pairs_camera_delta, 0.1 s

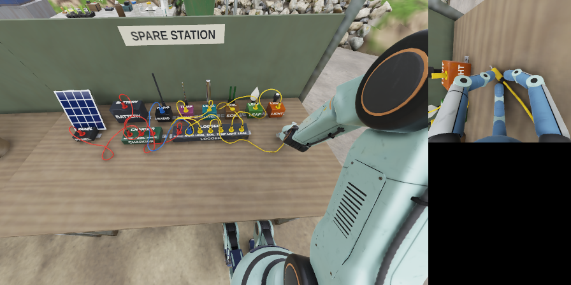R 375 -47 726, 34 -13 93, -32 92 24, 19, tips 0 -18 147, 16 8 146, -16 8 146. Base. Head -3 54. Camera 582, 0 -58 -81

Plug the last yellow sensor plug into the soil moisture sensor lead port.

position x=+0 y=+2 z=+4 grip=+1 thumb thumb_x=+0 thumb_y=+0 thumb_z=+0 index index_x=+0 index_y=+1 index_z=+0 middle middle_x=+0 middle_y=+1 middle_z=+0 | head pan=-0.1 tilt=-0.1
